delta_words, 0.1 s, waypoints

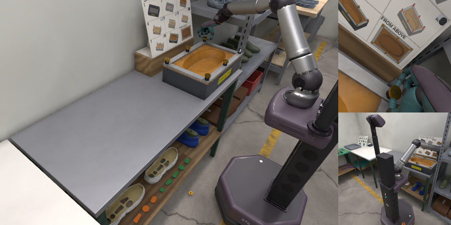R 264 566 1420, 0 100 0, -81 0 59, 13, tips 17 26 107, 17 65 109, 6 44 64, -10 41 58, -21 41 52. Base. Camera 1509, 4 64 77, 100 -7 0

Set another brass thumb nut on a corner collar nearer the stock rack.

R left 10 up 20 near 20 open 8t499495500i499507500m500500501r500500500l500500500 B500500500
